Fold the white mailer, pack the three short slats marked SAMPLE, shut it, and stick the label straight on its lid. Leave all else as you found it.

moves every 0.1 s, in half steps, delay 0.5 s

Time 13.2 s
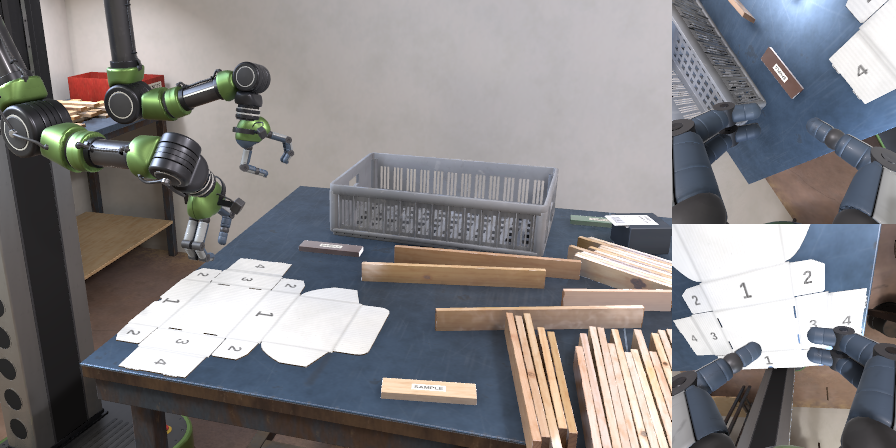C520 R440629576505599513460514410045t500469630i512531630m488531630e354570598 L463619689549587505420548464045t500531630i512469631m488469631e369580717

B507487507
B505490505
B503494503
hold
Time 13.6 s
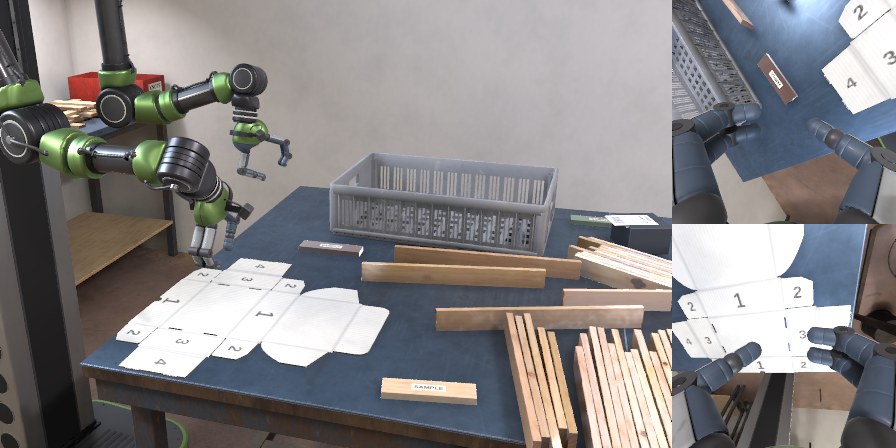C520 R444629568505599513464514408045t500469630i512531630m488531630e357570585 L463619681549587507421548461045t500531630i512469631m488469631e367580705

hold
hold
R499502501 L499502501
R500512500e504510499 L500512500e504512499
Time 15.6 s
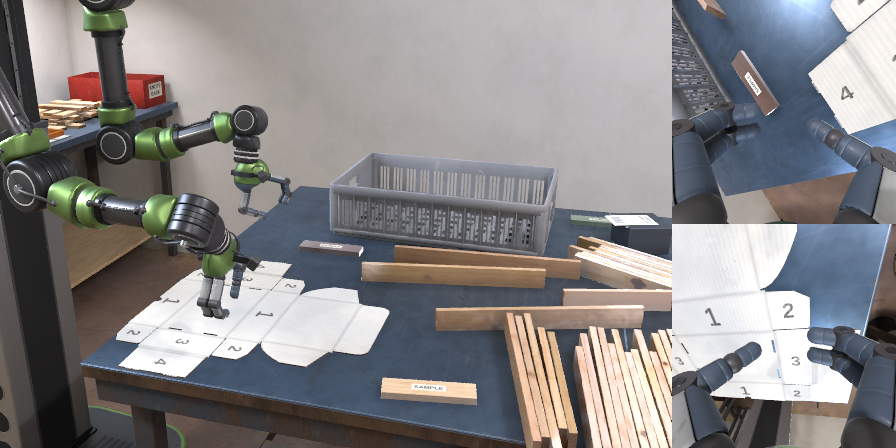C520 R446653564505599513465514407045t500469630i512531630m488531630e360592578 L462644678549587508422548459045t500531630i512469631m488469631e366601698

hold
hold
L499500501
R499500501
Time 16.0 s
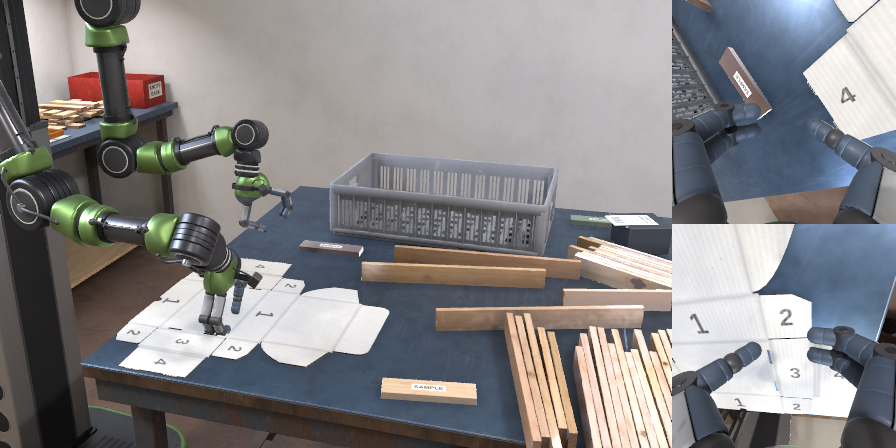C520 R446662564505599513465514407045t500469630i512531630m488531630e360601578 L462652678549587508422548459045t500531630i512469631m488469631e366610698

hold
L500502494499496501500
R500498503 L510508462484478510500
R503496503 L521516425472458520500
R507498504500498500500 L531522398465446530500
R510500504 L535526388465442535500
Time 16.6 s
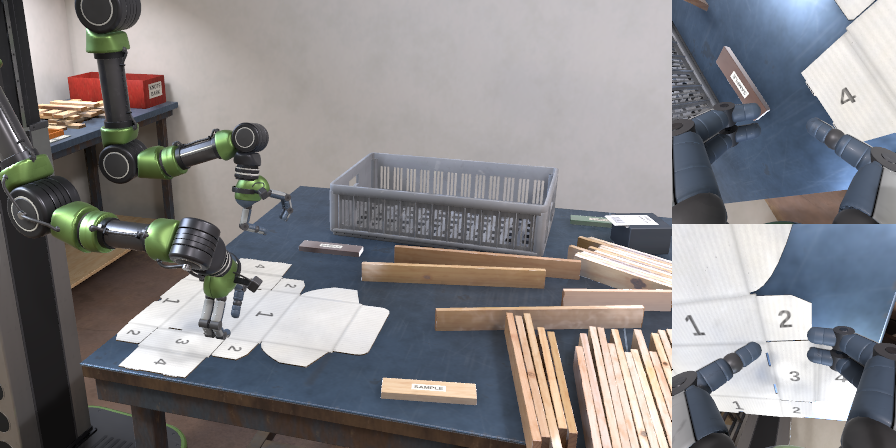C520 R446663564505599513465514407045t500469630i512531630m488531630e359604579 L462653678549587508422548459045t500531630i512469631m488469631e366614698

R510500504 L537526387466442540500
R507498504499498499500 L538526388466444545500
R507498504 L537526393467442552500
R507498504500498500500 L535524402469444554500
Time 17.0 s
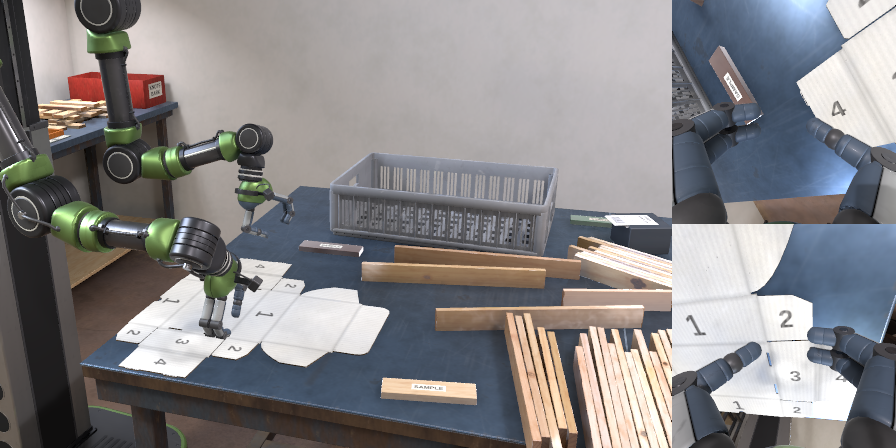C520 R446663565505599513465514407045t500469630i512531630m488531630e360604579 L464655672543590507425540447045t500531630i512469631m488469631e370614697

R506500503 L524514434477460540500
hold
hold
L497498500
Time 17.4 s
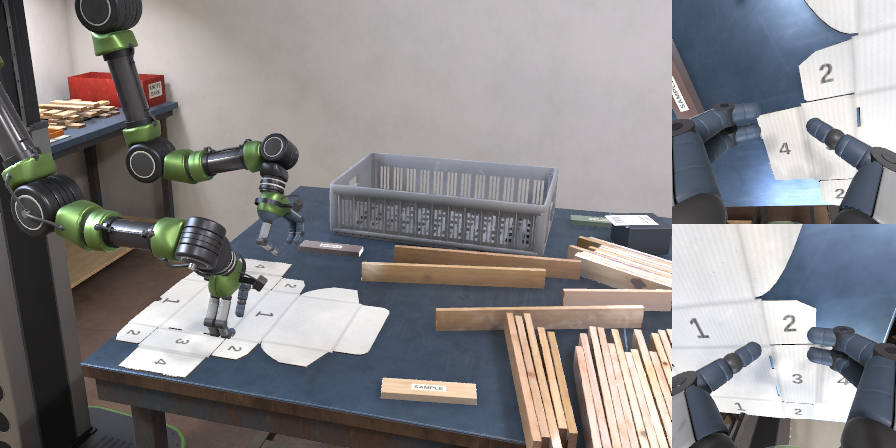C520 R448663565504599513466514407045t500469630i512531630m488531630e361604578 L470660652519598499444510418045t500531630i512469631m488469631e387611692

hold
hold
hold
hold
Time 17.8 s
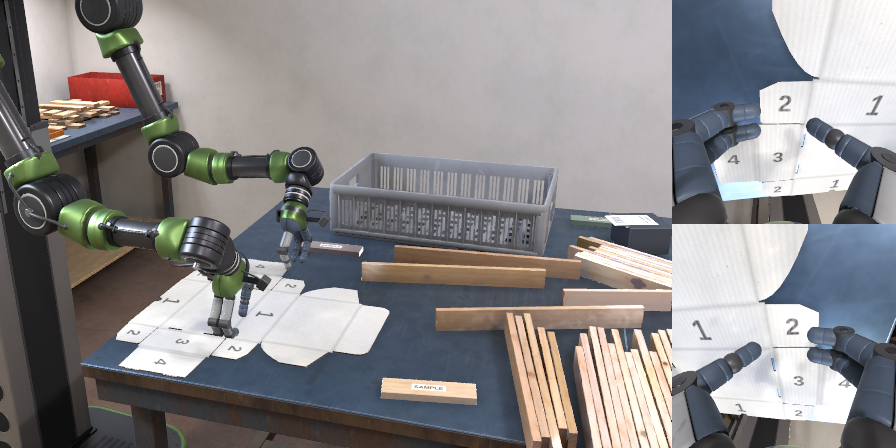C520 R449663566504599513467514407045t500469630i512531630m488531630e363603578 L475663639495599487467487406045t500531630i512469631m488469631e400607688

R500498500
hold
R499498501
hold
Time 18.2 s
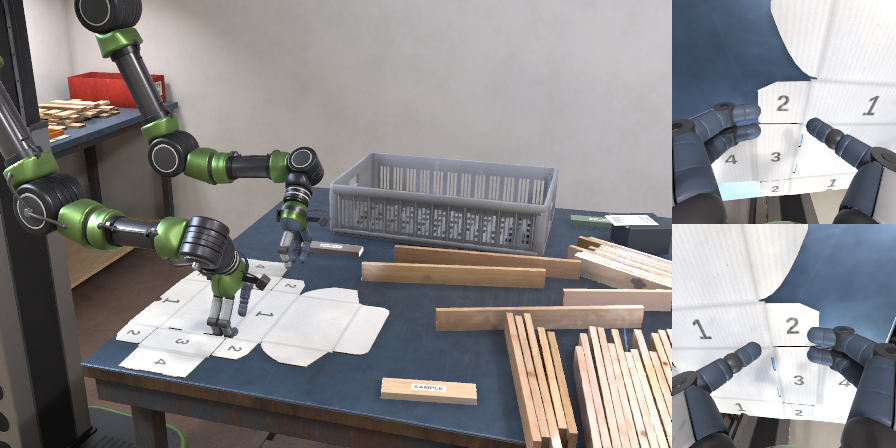C520 R449663566504599513467514407045t500469630i512531630m488531630e363603578 L474663638496599487468486406045t500531630i512469631m488469631e400607688

hold
R486516480 L496518516
R473532462500498500500 L493534527
R472542460 L490544527
R479540473 L493540516500498500500
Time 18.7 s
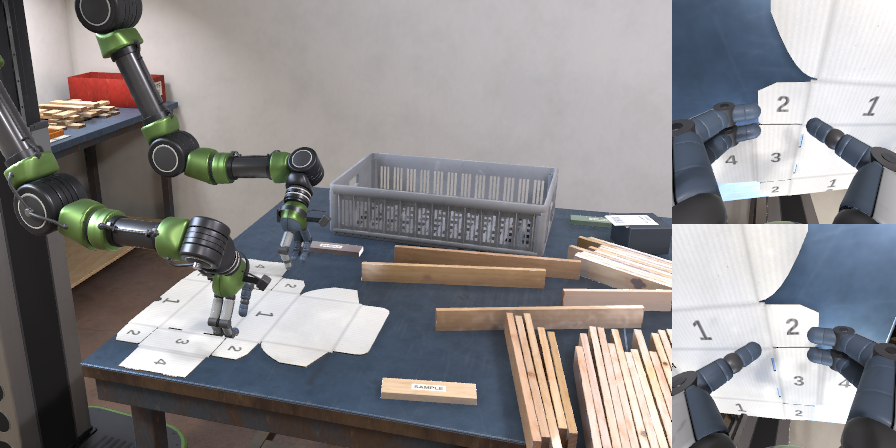C520 R449663566504599513467514407045t500469630i512531630m488531630e363603578 L475663638496599487468486406045t500531630i512469631m488469631e400607688

R490538490 L494538506
R497536500 L494534500
R500528508 L494528494
R501518513 L496518490
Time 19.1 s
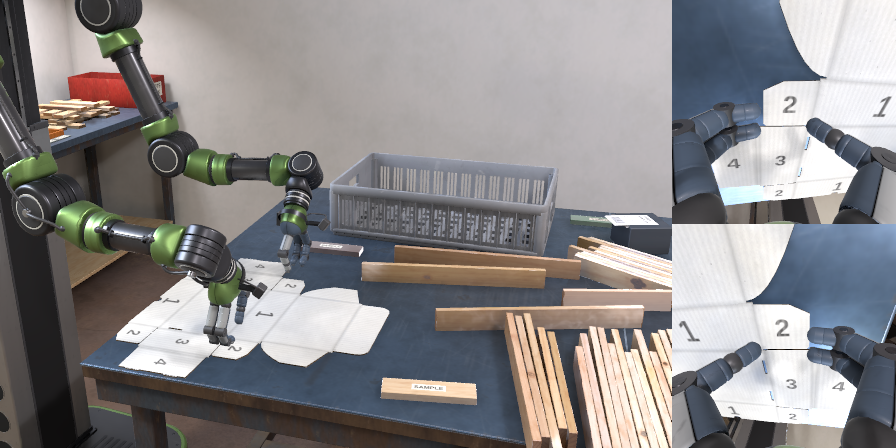C520 R447667562504599513468514406045t500469630i512531630m488531630e362603577 L474667641495599487468486406045t500531630i512469631m488469631e399607689

R501508513 L494508489
R501502513 L494502489
R501500513 L494500489
R501498513 L494500489
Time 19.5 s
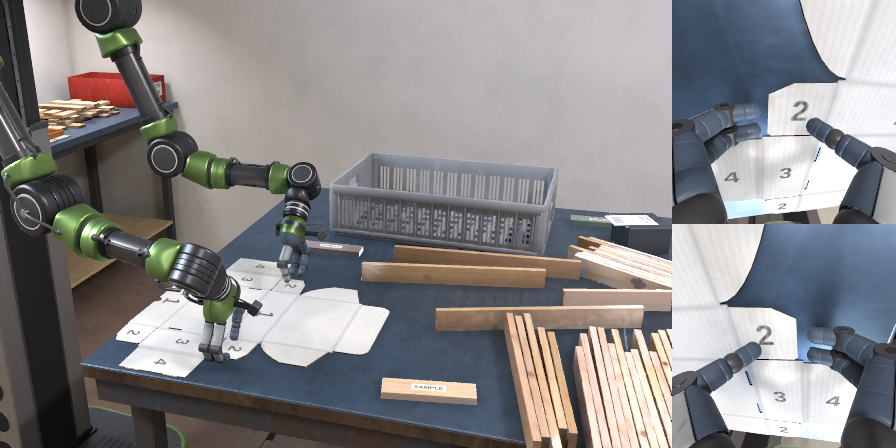C520 R445674560504599513468514406045t500469630i512531630m488531630e362602575 L473674642495599487469486406045t500531630i512469631m488469631e399608689

R501492510 L496494493
R501484507 L496484493m500501500
R501470507 L496472493i500502500
R501458510i500497500m500497500 L494458492m500503500
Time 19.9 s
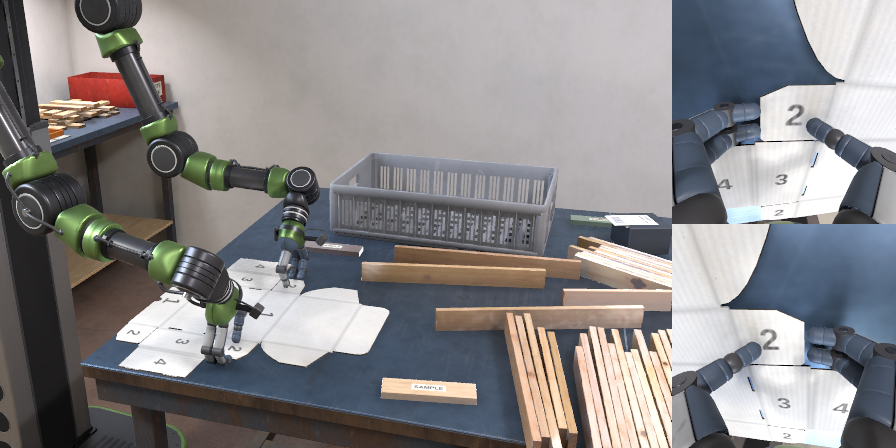C520 R446675562504599513468514406045t500469630i512530630m488531630e363602576 L473675640496599487468486406045t500531630i512469630m488469630e399608689

R504448518 L492448483i500504500
R506444528i500496500 L487442473i500504499m500505499
R513444544i500495499m500495499 L483442458i500505499
R515450558501500499500i500494499m500494499 L477450443
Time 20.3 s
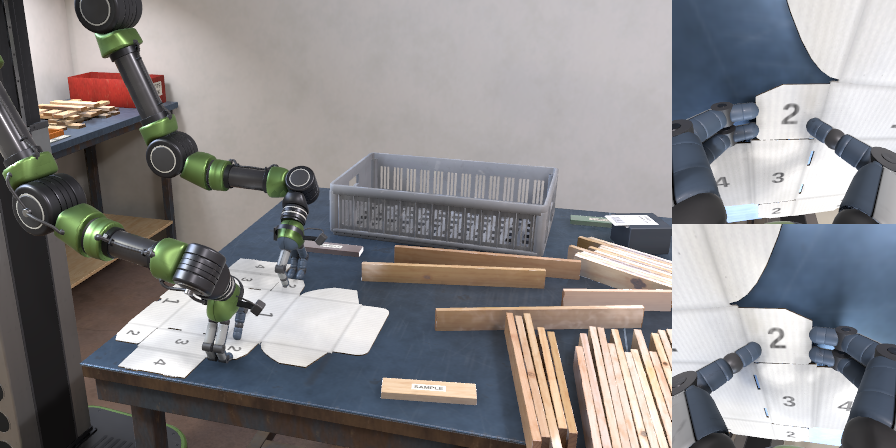C520 R446674563504599513468514406047t500469630i512533631m488533631e363603577 L472674639495599487469486406047t500531630i512467631m488467631e399608688

R521470569506500497500 L475470432494502503500i500506499m500507499
R521494575514500494500i500494499m500493499 L473496428486502506500i500506499
R523518574527500493500i500495500 L473518428473500510500i500505500
R520534568538498490500i500498502m500498502 L475534432463500514500
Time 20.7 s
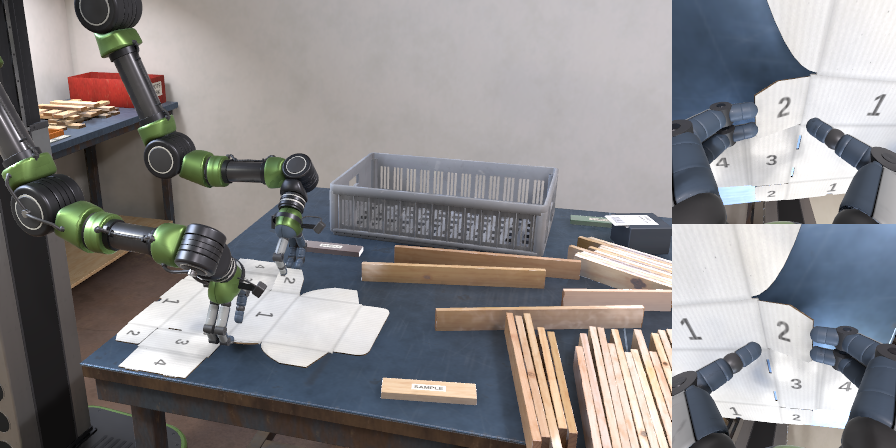C520 R448665566504599513468513406048t500469630i512534631m488534631e361604578 L471665636496599487469486406048t500531630i512466631m488466631e397608688

R515546555544498487500i500503505m500503505 L480546446459500516500i500496505m500496505
R514544542545500486500i500506504m500506504 L486544458456500516500i500494504m500494504
R507528530541502484500i500505502m500505501 L489528472459498513500i500496501m500495502
R501524521535502487500i500505501 L489524483463498511500i500496501
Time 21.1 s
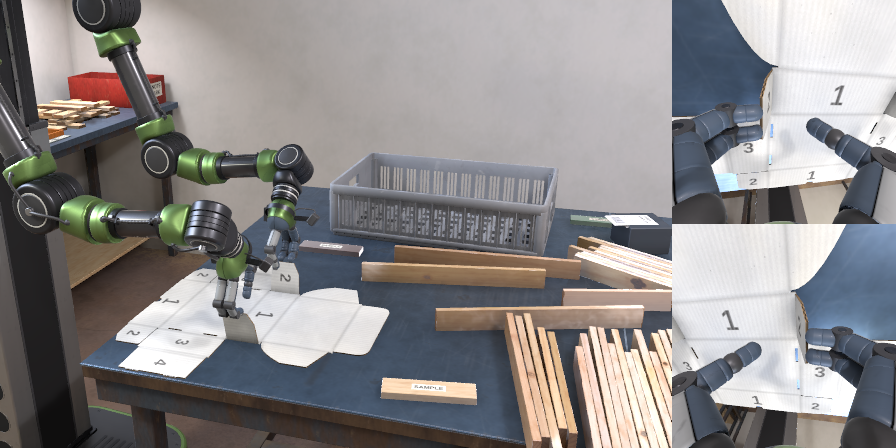C520 R451658577507598516468518407041t500469630i512526627m488526627e362604582 L467658625495598483468482407040t500531630i512474627m488474627e397608685

R499522516527500490500i500504501 L490520490472500508500i500497500m500496501
R500518508518500493500i500503501 L496520493482500504500
Ri500502500 L497514494490500501500
R500504500501500499500i500502500 L499504499497500500500
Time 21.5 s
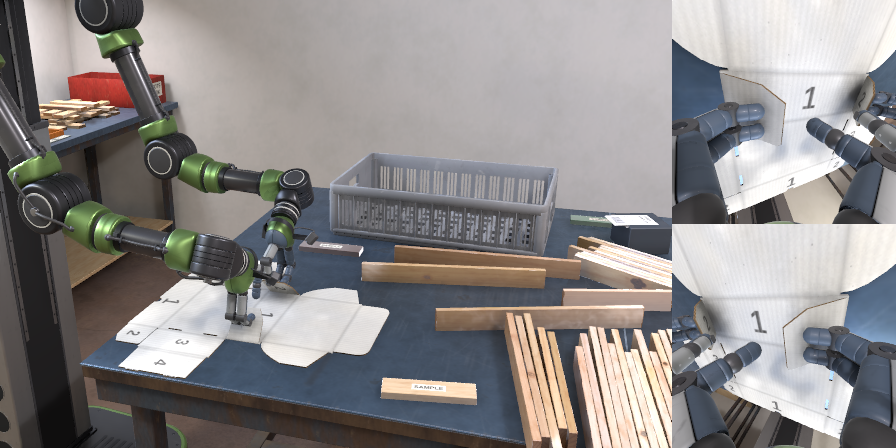C520 R455665587513591540471542414042t500469630i512527631m488527631e363603581 L465666615486591461471458414042t500531630i512472631m488472631e398608685

R499488499492500503500 L500488503508500497500
R496472496482500507500 L500474506517500494500m500499500
R492456486470500510500i500501500 L504458516530500490500
R487448473463500511500 L506448528537500489500
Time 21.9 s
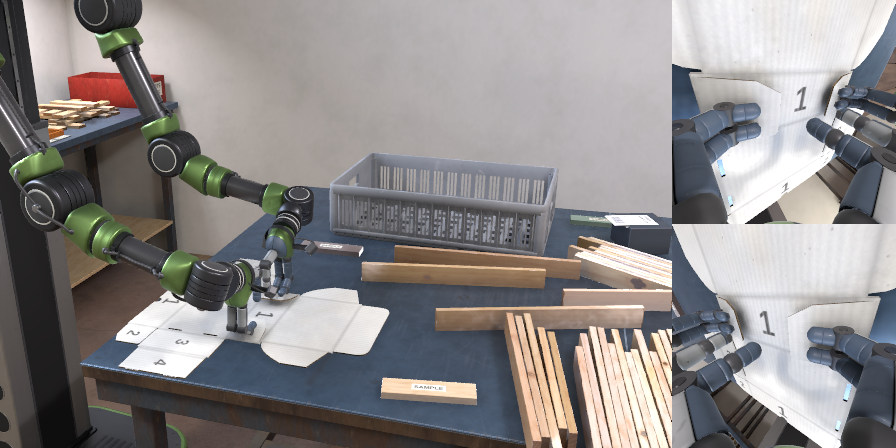C520 R455669590518582554473557422045t500469630i512531631m488530631e366601578 L463669612482583447474444422045t500531630i512469631m488469631e401606685

R482444456459500513500 L513442547541500487500m500500499
R475444446459500513500i500499500 L513444561540500486500m500501499
R451452448466500511500 L491452574534500489500
R422462456476500510500 L463462582525500492500
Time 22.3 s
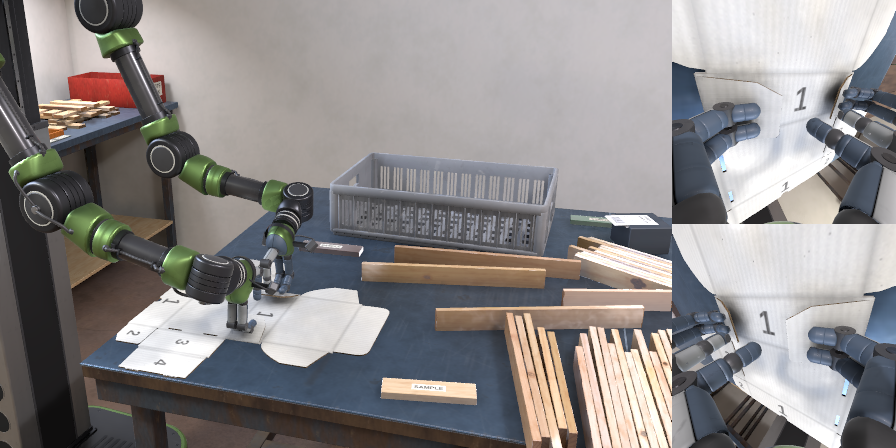C520 R455666588515587546472549417045t500469630i512532631m488530631e364603580 L464666613484587454472451417045t500531630i512469631m488468631e398607685

R395480472484500507500 L433478586517500494500
R381496483490500504500 L416496586511500497500
R374512493494500503500 L404514582507500499500
R373524497494500503500 L400524578504500499500
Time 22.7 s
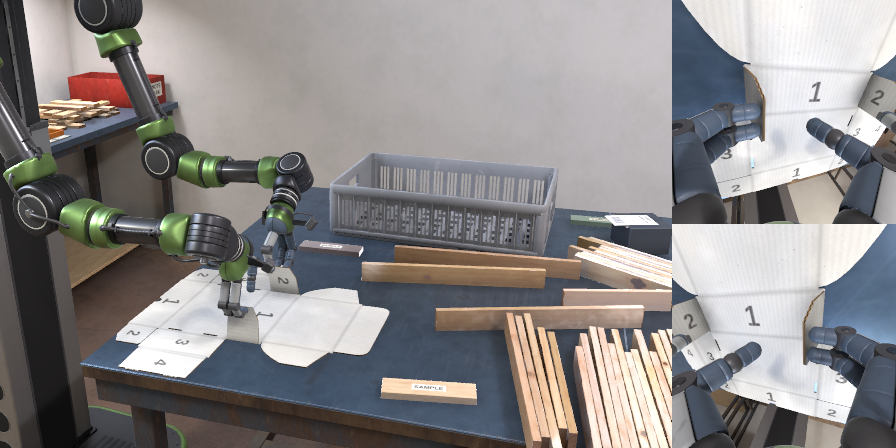C520 R452657580510596526469528409045t500469630i512532631m488530631e361604582 L466657622491596474469472409045t500531630i512469631m488469631e397608686

R371532501 L397532575504500499500
R373536503496500501500 L398534573
R383538504 L404538568503502500500
R394540504 L411540561503502500500
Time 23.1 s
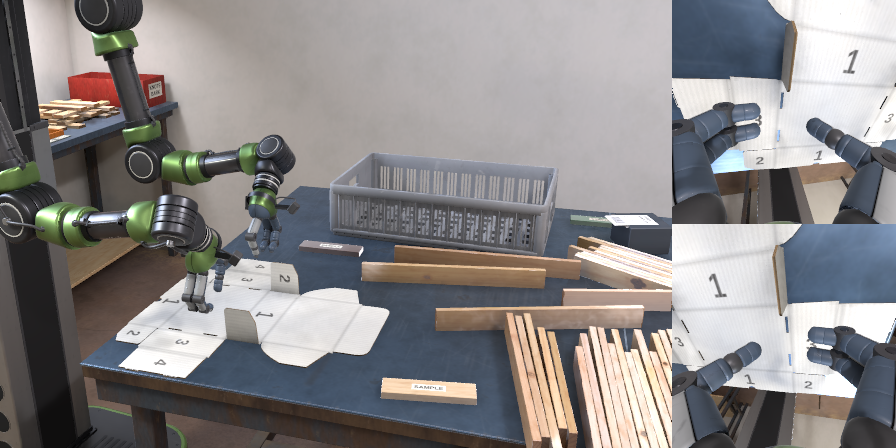C520 R434654575506598517468518407045t500469630i512531631m488530631e349610585 L455654637495599484469483407045t500531630i512469631m488469631e384612691

R409546506 L422546552
R422546507 L435546542
R449534506 L458534525
R475516503499500501500
